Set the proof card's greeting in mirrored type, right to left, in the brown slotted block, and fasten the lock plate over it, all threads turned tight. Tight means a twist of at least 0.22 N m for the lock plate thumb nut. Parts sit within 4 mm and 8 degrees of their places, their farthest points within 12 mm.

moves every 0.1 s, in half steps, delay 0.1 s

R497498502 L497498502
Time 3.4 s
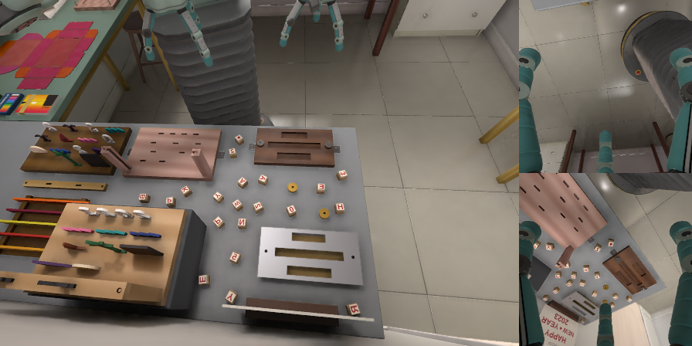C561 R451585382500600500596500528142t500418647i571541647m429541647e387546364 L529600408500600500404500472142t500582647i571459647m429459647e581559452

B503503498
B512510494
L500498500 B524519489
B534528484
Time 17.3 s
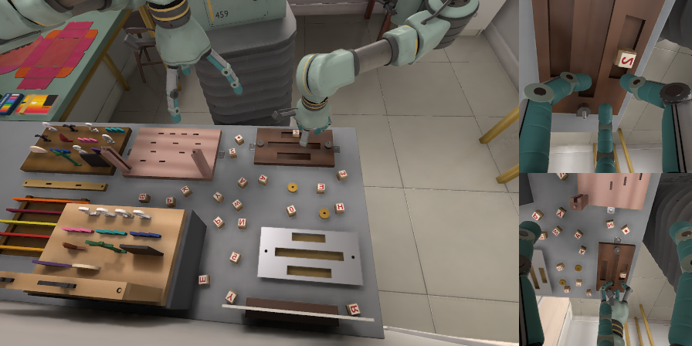C561 R462592352500600500551500586142t500418647i571541647m429541647e393546349 L528646360502599513426493567038t500527647i523487646m477487647e590578381

L531496463477394488500
L533498462477396493500
L533498462476396495500
L532498460476396498500e515534521
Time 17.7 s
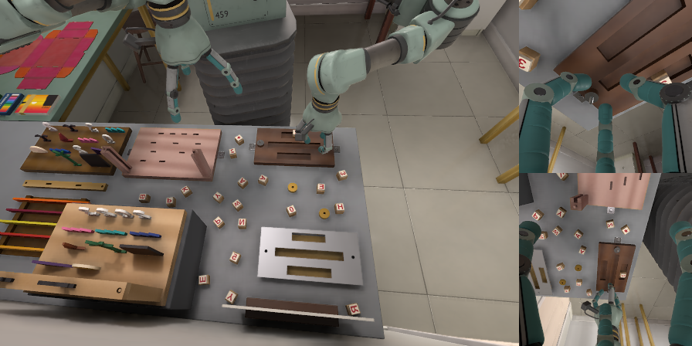C561 R462591352500600500551500586142t500418647i571541647m429541647e393546349 L534646352504600500400504506038t500527647i523487646m477487647e594582385

L530498461475394501500
L531498463475394505500
L531498463475396508500
L531500463475396512500
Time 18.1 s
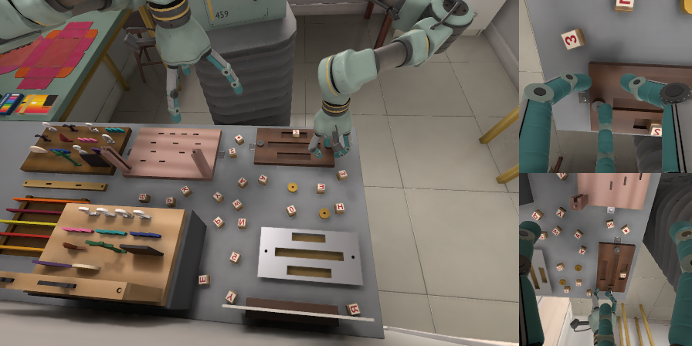C561 R462592352500600500551500586142t500418647i571541647m429541647e393546349 L539646345505599489415499448038t500527647i523487646m477487647e596587388

L530500461474398515500e509528520
L530502461473398518500e510514517
L530504461473400521500e511504514
L526508466476408523500e509510516
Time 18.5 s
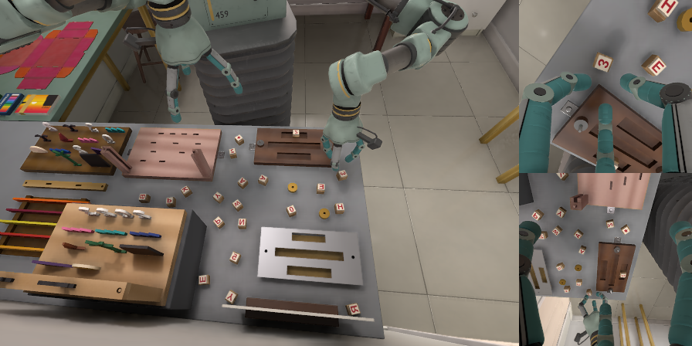C561 R462591352500600500551500586142t500418647i571541647m429541647e393546349 L546646336507597475474478406038t500527647i523487646m477487647e598591392

L521512473478420522500e505516513
L511512484482440517500e502512508
L505512492488460512500e500510504
L500506500494480506500
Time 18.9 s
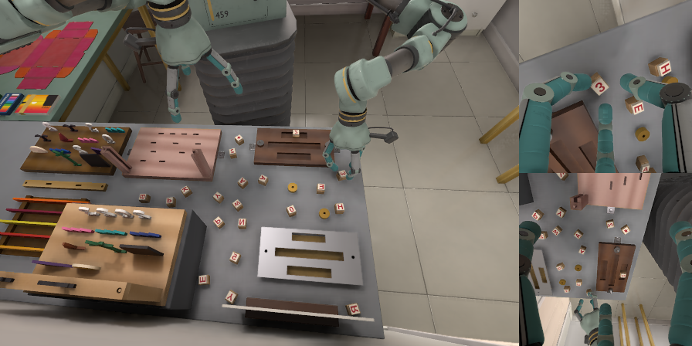C561 R462592352500600500551500586142t500418647i571541647m429541647e393546349 L549649332507594467517466407038t500527647i523487646m477487647e600593395

hold
hold
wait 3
L497496502
hold
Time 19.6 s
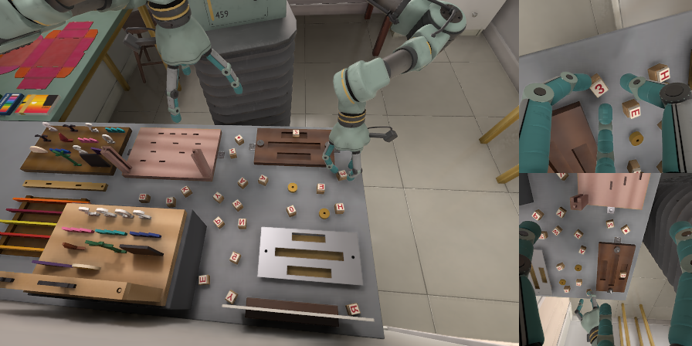C561 R462592352500600500551500586142t500418647i571541647m429541647e393546349 L549650332508594467520466408038t500527647i523487646m477487647e600594395

hold
hold
L499508498500498500500
L500520493e491508493
L500528493500498500500e491506493
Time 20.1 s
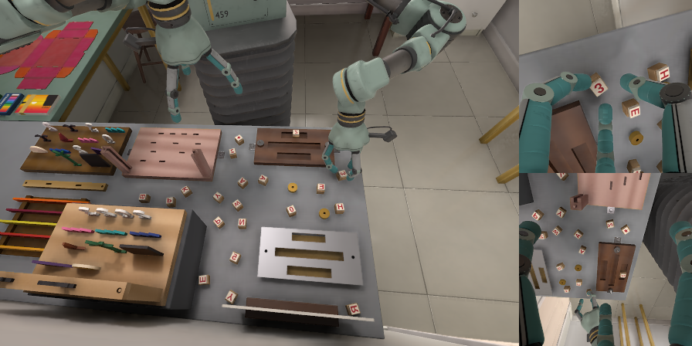C561 R462592352500600500551500586142t500418647i571541647m429541647e393546349 L548650331508594467521466408038t500527647i523487646m477487647e599594394

L500526496500498500500t500495500i497502500m504502500e494502494
L500516500t500494500i496502500m504503500
Lt500494500i496502500m504503500
L498498504t500498499i498501499m502501499
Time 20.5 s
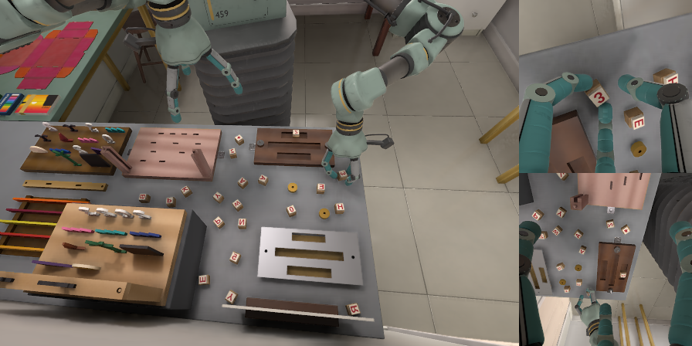C561 R462592352500600500551500586142t500418647i571541647m429541647e393546349 L549655330508594467522466409030t500523647i521488646m480488647e599595394

L498496504t500496498i495503498m506503498
Lt500498499i498501499m502501499
Lt500496499i496502499m505502498
L499494503
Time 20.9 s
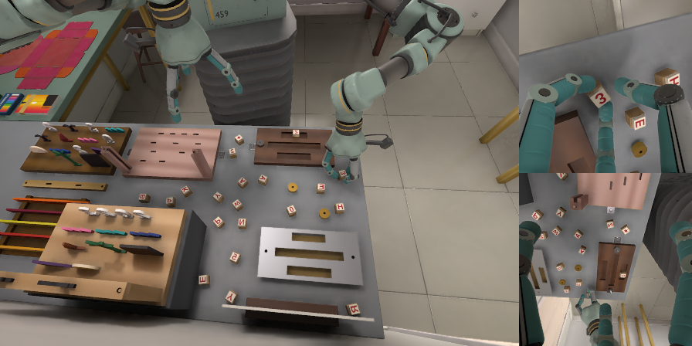C561 R462592352500600500551500586142t500418647i571541647m429541647e393546349 L549655331508594467522466409025t500519645i519490646m482490646e599595394

L499488503
L499476505
L498464508t500504502i499499501m500499501
L497456511
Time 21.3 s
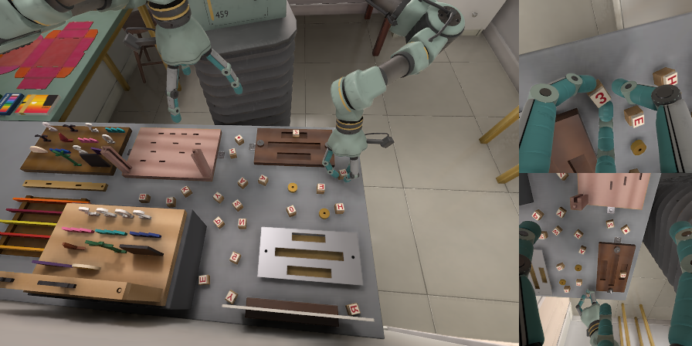C561 R462592352500600500551500586142t500418647i571541647m429541647e393546349 L548653331508594467522466409023t500517645i519490646m482491646e599593394

L497458511m500499501
L497472506t500501500i497500500
L498486504
Lm502500500
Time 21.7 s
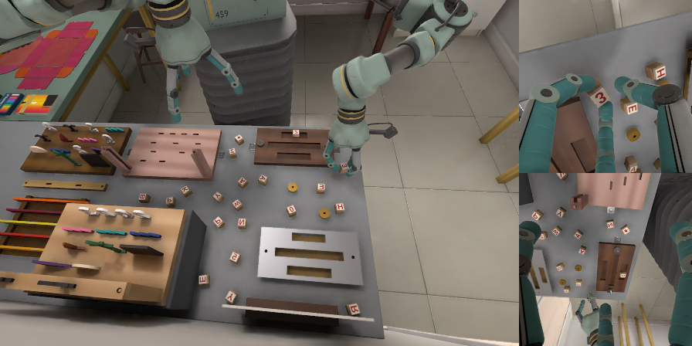C561 R462591352500600500551500586142t500418647i571541647m429541647e393546349 L548647332508594467522466409027t500521647i519489647m481489647e600590394

hold
Lm503500500
R497498502 L498496504i498501499m503500499
R479498501 L493490511503494501500
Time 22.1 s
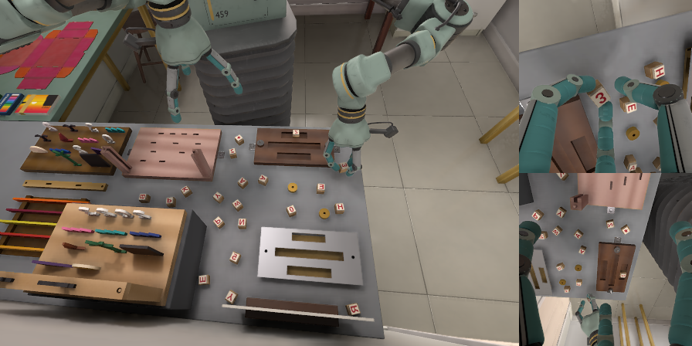C561 R462592352500600500551500586142t500418647i571541647m429541647e393546349 L548646332508594467522466409027t500520646i518489647m481489648e600590394

R458498495 L484486524505484501500
R424496489 L466484545510458501500i497500498m503501499e475470461
R403496485 L451488566516434500500e462456443
R411496487 L439488582519418496500e443444427
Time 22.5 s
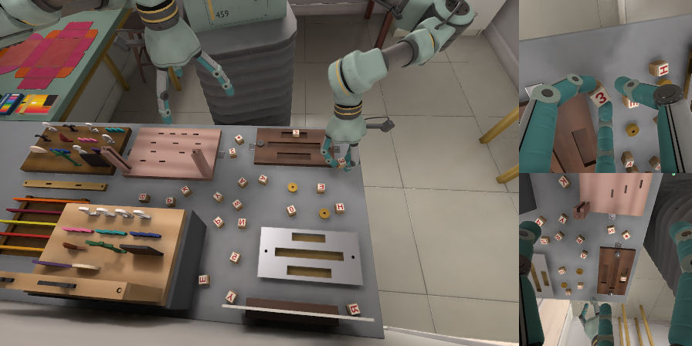C561 R453591350500600500551500586142t500418647i571541647m429541647e381546354 L545645338512595473537470412026t500520646i518490647m481489647e596585388

R438498493 L436492589519410493500m504501498e428456424
R468498498 L437494590516406488500e420468427
L439498589513408483500e415480431
L445498584509416481500e417492442
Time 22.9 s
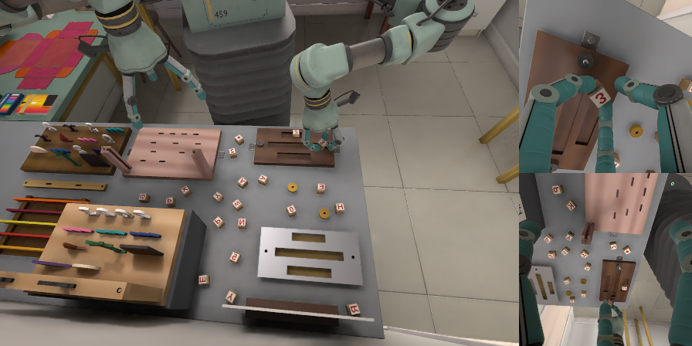C561 R442591349501600500551499586142t500418647i571541647m429541647e374547358 L535644353525596492575475438026t500521646i519489646m482490647e587579378

L452500572507428480500i496501499e424500454
L467504550504446484500e445504470
L481510530502464487500e467510483
L494508513500482493500e484512493
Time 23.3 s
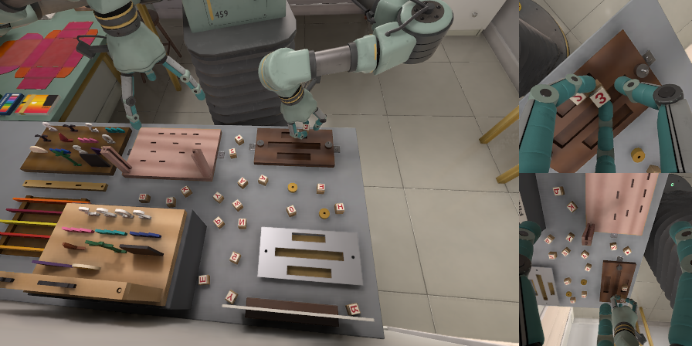C561 R442591349500600500551500586142t500418647i571541647m429541647e374547358 L525644367538592513592465480026t500521646i519489646m482490646e571578368

L499502505
Lm504500499
L501498502501500502500
Li495501499
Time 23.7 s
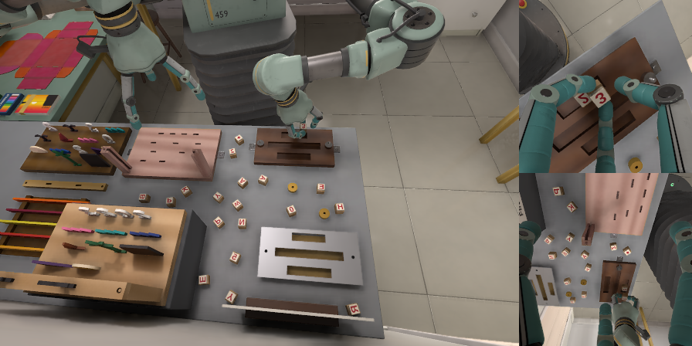C561 R442591349500600500551500586142t500418647i571541647m429541647e374547358 L525645368539591515592463485026t500521646i518490646m482490646e570579368

hold
hold
hold
Lm505501499
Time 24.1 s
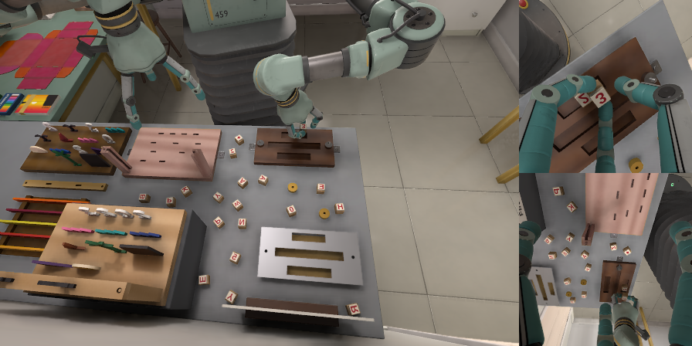C561 R442591349500600500551500586142t500418647i571541647m429541647e374547358 L525645368538591515592464484026t500521646i518490647m482489647e571580368

L504498502
hold
hold
hold
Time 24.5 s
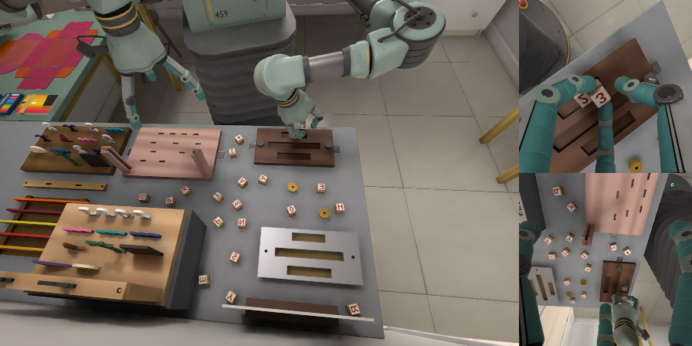C561 R442591349500600500551500586142t500418647i571541647m429541647e374547358 L525645368538591515592464484025t500521646i518490647m482489647e571580368

L501504502496498500500m505501498
L502510503491498501500
L502516503
L502516503
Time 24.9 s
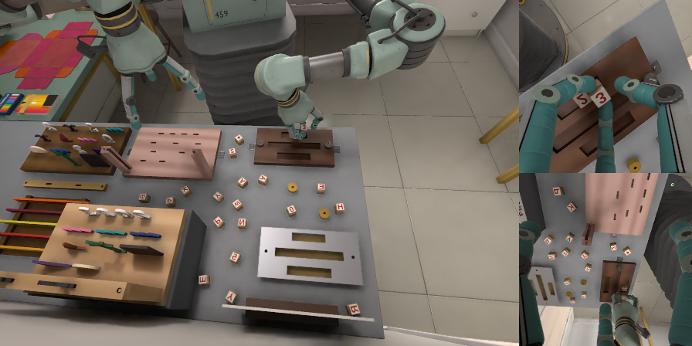C561 R442591349500600500551500586142t500418647i571541647m429541647e374547358 L525647368538592513592464486025t500521646i518490647m482490647e571580369

L501518502
R501498502 L501520502
L501516502
L501510502m505501498
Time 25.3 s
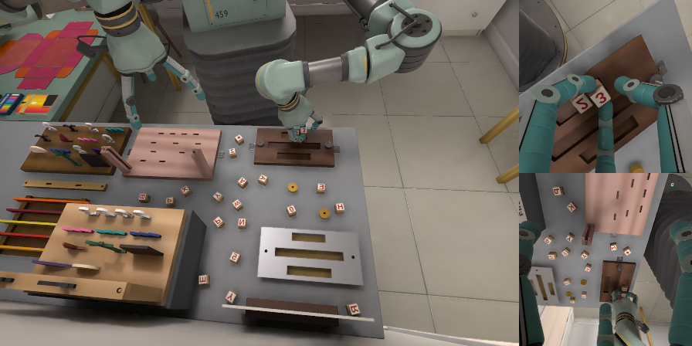C561 R442591349500600500551500586142t500418647i571541647m429541647e374547358 L525651368538592512592463487025t500521646i518490647m482490647e571583369

L500504500
L501502497497500499500
L500500500489500502500e503496501
L503502505482500501500i494500498e507486500
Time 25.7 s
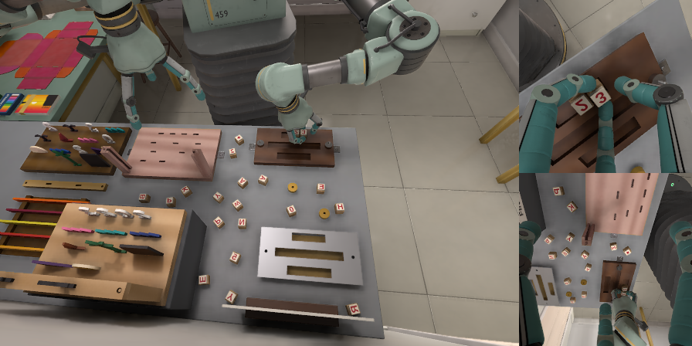C561 R442591349500600500551500586142t500418647i571541647m429541647e374547358 L525652368538592510592463487025t500521646i519490647m483490646e571584369

L506502510476500503500
L508502509476500503500
L505500509483500503500m504500498
L503500505
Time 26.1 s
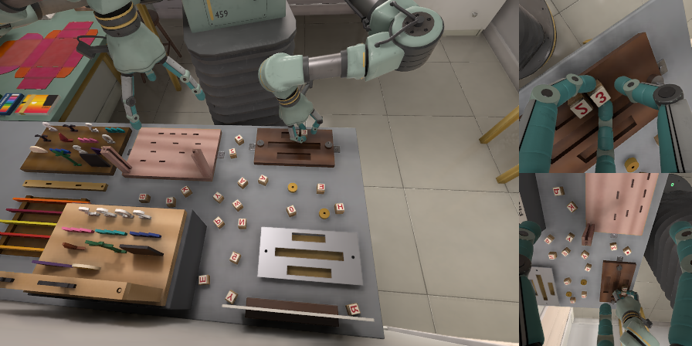C561 R442591349500600500551500586142t500418647i571541647m429541647e374547358 L526653369536593497593463492025t500521646i519490647m482490646e573583370

hold
hold
L503498501t500505500i498498498m501498499
L505498501t500507500i501496498m498497499
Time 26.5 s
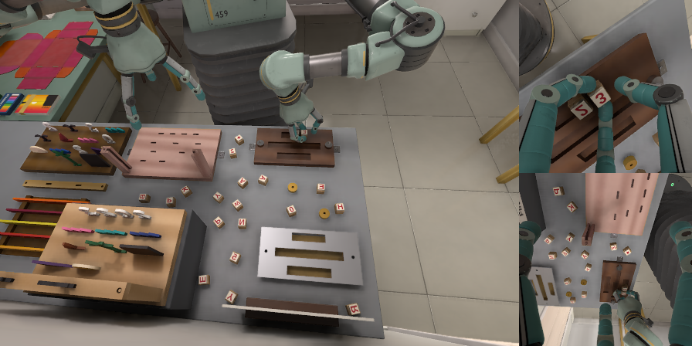C561 R442591349500600500551500586142t500418647i571541647m429541647e374547358 L526653369536593497593464493026t500521646i518490647m482490646e573583370

L505496501i502496498m497496499
L505492501i502497499
L504482502i503498500m497499500
L503474501i503500501m497500501
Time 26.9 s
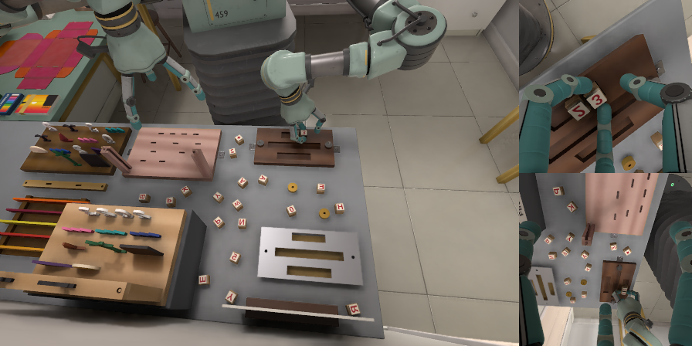C561 R442591349500600500551500586142t500418647i571541647m429541647e374547358 L527652368536593497593464493036t500527647i521485645m479486645e574582370

L501468495i503501502
L506468483
L515474447500498504500
L526482410500496507500
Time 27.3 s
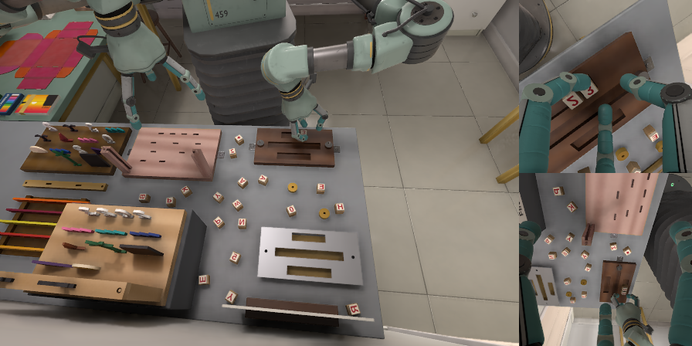C561 R442591349500600500551500586142t500418647i571541647m429541647e374547358 L528646364536593497593464493039t500527646i524486647m477486646e576577370

L534490380500494512500
L536494372500494512500
L537498369500494512500
L535498370498494513500
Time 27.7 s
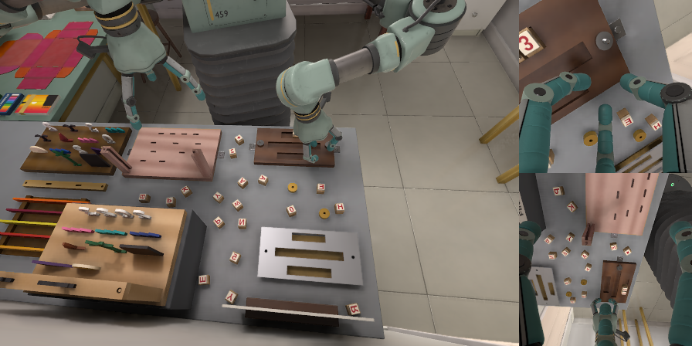C561 R442591349500600500551500586142t500418647i571541647m429541647e374547358 L533645344530596499595470496039t500527646i524486647m476486646e579575372

L535500370498494513500
L536502372498494513500
L533506383499494510500
L529510399499496510500
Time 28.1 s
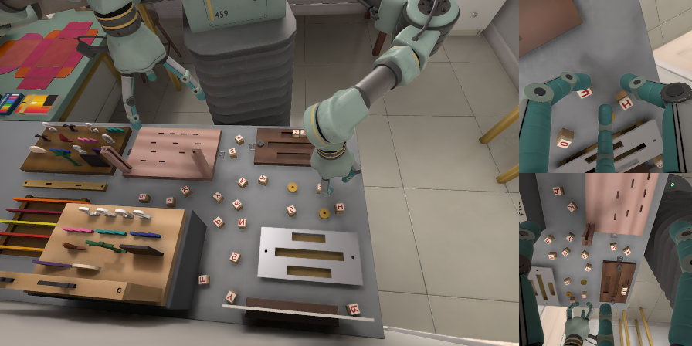C561 R442591349500600500551500586142t500418647i571541647m429541647e374547358 L540646317521598501598479501039t500527647i524486647m476486646e573577369

L521516434
L515520466498498504500
L507514491
hold
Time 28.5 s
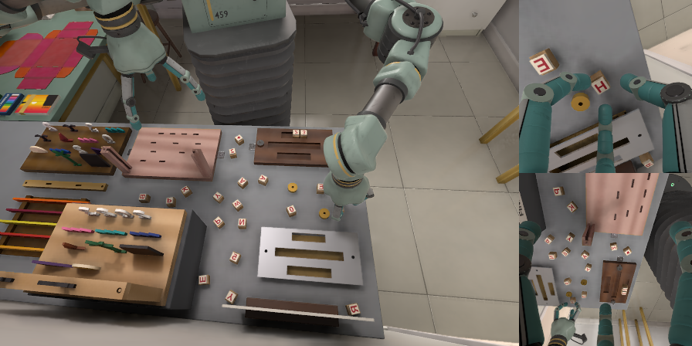C561 R442592349500600500551500586142t500418647i571541647m429541647e374547358 L543649307518598501598482502039t500527647i524486647m476486646e569579367

hold
hold
hold
hold
L504510502
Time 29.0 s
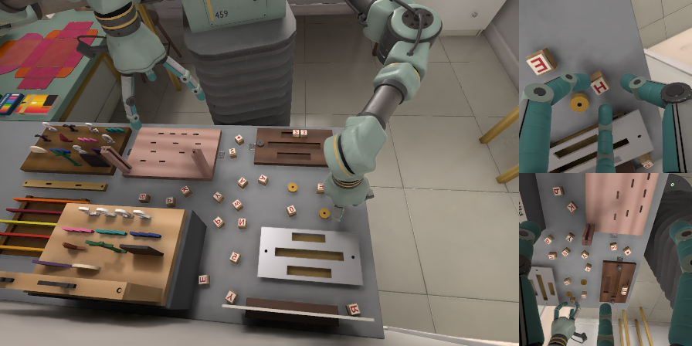C561 R442591349500600500551500586142t500418647i571541647m429541647e374547358 L543650307518598500598482502039t500527647i524486647m476486646e569579367

L508522502
L509528504
L506524503t500496500i496502500m502502501
L502514503t500495500i496503500m503502501
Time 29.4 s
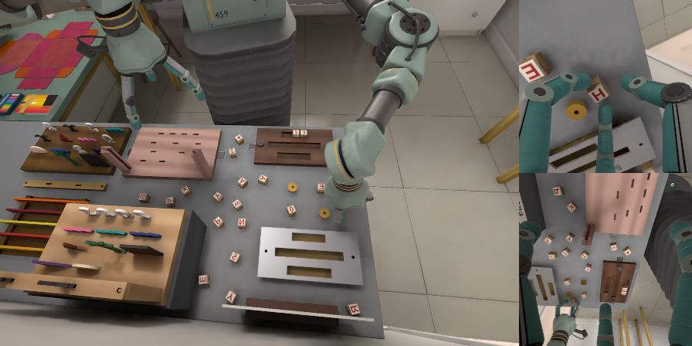C561 R442591349500600500551500586142t500418647i571541647m429541647e374547358 L544654307518598500598482502038t500527646i523486647m476486646e568582367

L499506503t500495500i495503500m504502500
Lt500498500i499501500m502501500
Lt500497499i495503498m505503498
Lt500498500i499501500m503502500
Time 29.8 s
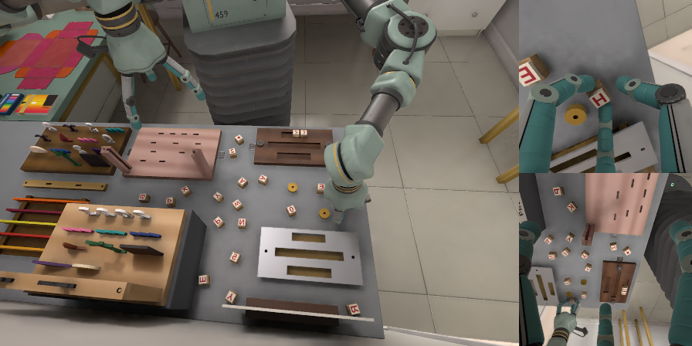C561 R442591349500600500551500586142t500418647i571541647m429541647e374547358 L544656307518598500598482502028t500522646i519489647m480488647e568583367

Lt500498499i496502498m504502498
L499494503t500498499i495502498m504502498
L499488503t500500501i499500500m501500500
L495474503t500501501i499499501
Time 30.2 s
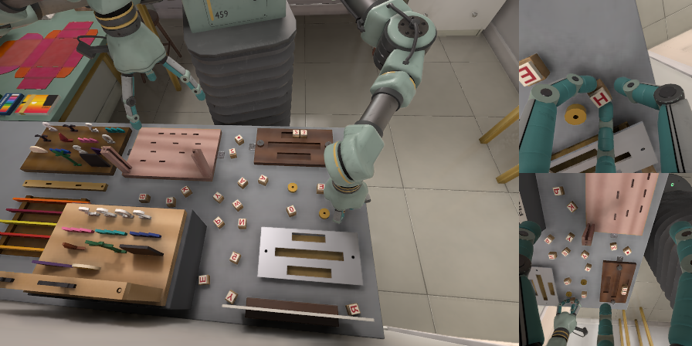C561 R442591349500600500551500586142t500418647i571541647m429541647e374547358 L544655307518598500598482502025t500520646i518491646m481490646e568583367

L493464504
L492456502i499499500m502500500
L494458501
L497472502i498500500m503500500
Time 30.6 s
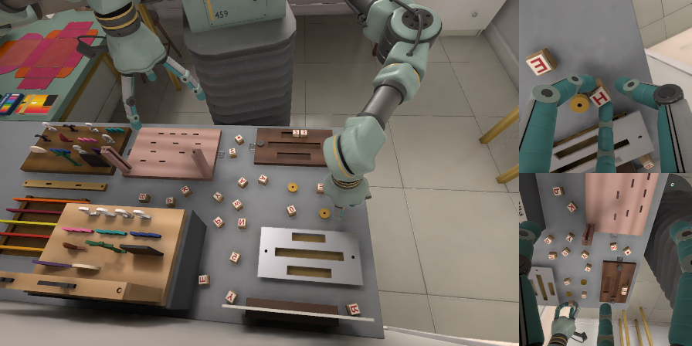C561 R442591349500600500551500586142t500418647i571541647m429541647e374547358 L543649307518598500598482503027t500521647i519489647m481489647e569579367

hold
L499496503i498500499
Lm503501499
Li497500499
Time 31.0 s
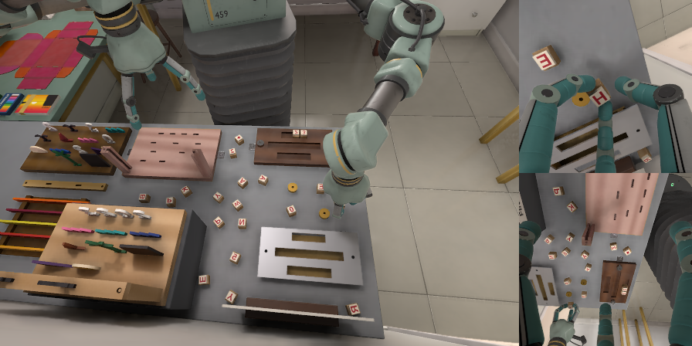C561 R442591349500600500551500586142t500418647i571541647m429541647e374547358 L542647307518598500598482502027t500521647i519489647m481489647e568577367

Li497500499
hold
hold
L492492514501502502500
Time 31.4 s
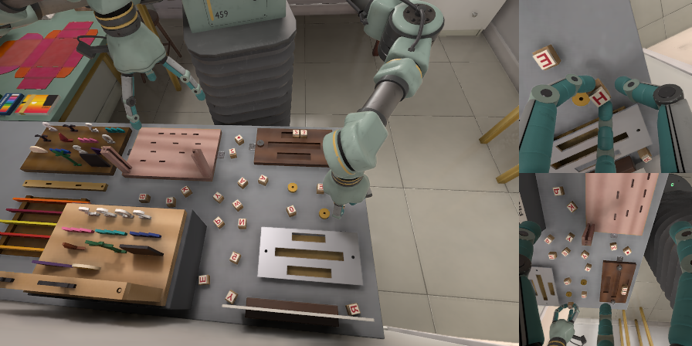C561 R442591349500600500551500586142t500418647i571541647m429541647e374547358 L542647307518598500598482502026t500521647i519489647m481489647e568577367

L480486528503502501500i496501499m503501498
L455484557505506497500m504501498
L431490585509508495500
L415494604510510494500
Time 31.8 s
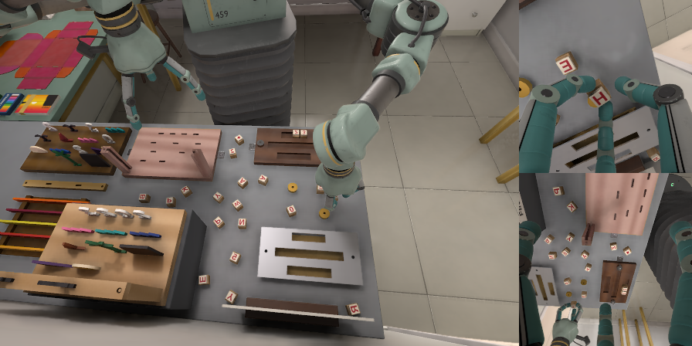C561 R442591349500600500551500586142t500418647i571541647m429541647e374547358 L535645316519598503598481499026t500521647i519489647m482490647e570576367

L409496609511510496500i496501498
L407498613511510496500
L408500612514510496500
L417506603512510497500
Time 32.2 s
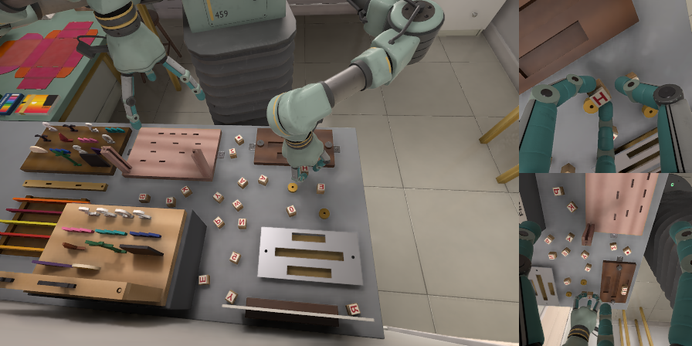C561 R442591349500600500551500586142t500418647i571541647m429541647e374547358 L518645337523597508597478491026t500521647i518490646m482490647e566576365

L429510588512510497500
L452518561
L475522533506504499500
L492516514i496500499
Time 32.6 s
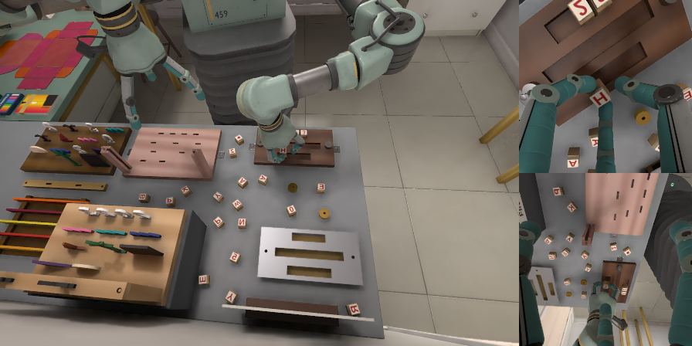C561 R442591349500600500551500586142t500418647i571541647m429541647e374547358 L508648349525596512596477485026t500521647i518490646m482490647e559580363

hold
Lm504501499
L501498502i495500499
hold
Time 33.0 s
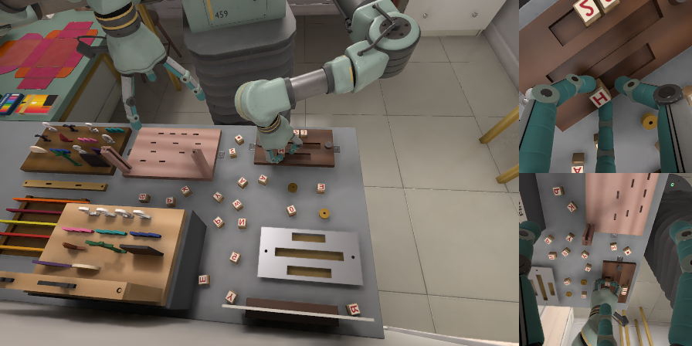C561 R442591349500600500551500586142t500418647i571541647m429541647e374547358 L508649350525596513596477484026t500521647i518489647m482490647e559581363

Lm505500499
hold
L501502502501502502500
L501508502503502505500i495501498m505501498
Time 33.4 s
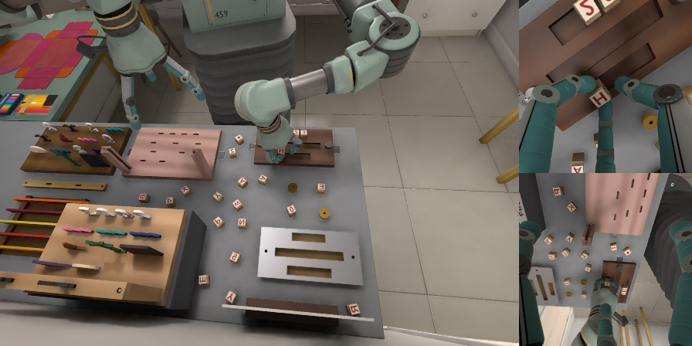C561 R442591349500600500551500586142t500418647i571541647m429541647e374547358 L507649350525596513596477484026t500521647i518489647m482489647e559581363

L501510502504502507500
L502508499
L502504499
L501502497
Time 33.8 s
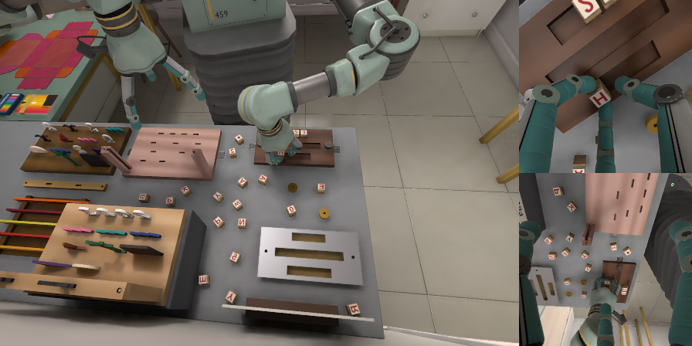C561 R442591349500600500551500586142t500418647i571541647m429541647e374547358 L507651349522596515596480483026t500521647i518490647m482490647e560583364

L500500500493500500500
L500500504485500502500m505501498
L499502510478500502500
L495504512474500504500i494501498
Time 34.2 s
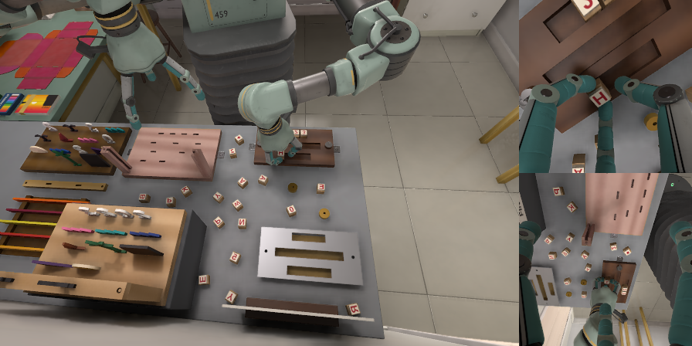C561 R442591349500600500551500586142t500418647i571541647m429541647e374547358 L507652350522597507597480484025t500521647i519490647m482490646e561583365

L494504510480500502500
L497502506489500502500
hold
hold
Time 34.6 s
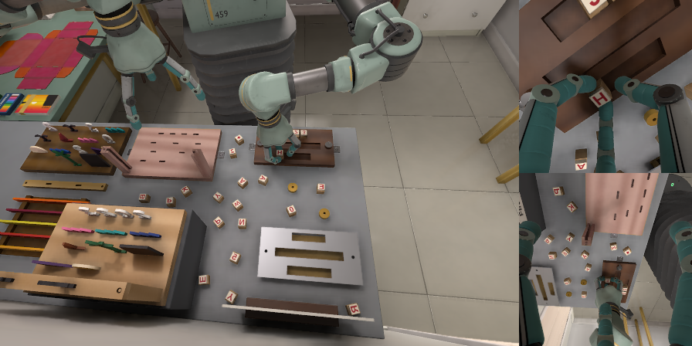C561 R442591349500600500551500586142t500418647i571541647m429541647e374547358 L506653350521598498597479486025t500521647i518490646m482491646e562584365

Lm505499499
Lt500501500i495500499m504499499
L504496502t500507500i500496499m498495499
L505496501i501496499m497494499
L505496501t500505500i502496499m497494499
